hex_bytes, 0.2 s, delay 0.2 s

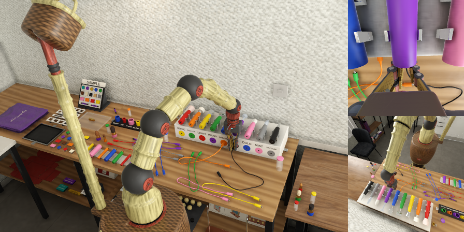R 195 1262 1476, 0 100 1, 90 1 -45, 12. Base. Camera 1319, -6 57 82, 99 11 0

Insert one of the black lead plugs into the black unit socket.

83D7FF7F580381F7FCFF9800800800
